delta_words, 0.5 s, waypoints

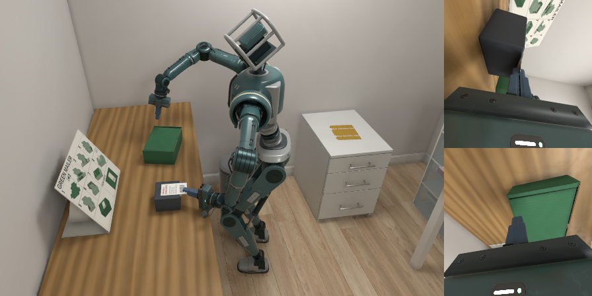R -363 960 1710, -21 97 -14, 98 20 -9, 0. L -169 1044 1193, -91 -1 41, 1 -100 -1, 0. Base. Camera 1119, 0 56 83, 100 1 0

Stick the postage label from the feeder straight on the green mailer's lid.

R right 0 L right 22 up 34 away 10 tipaway 0 open 1
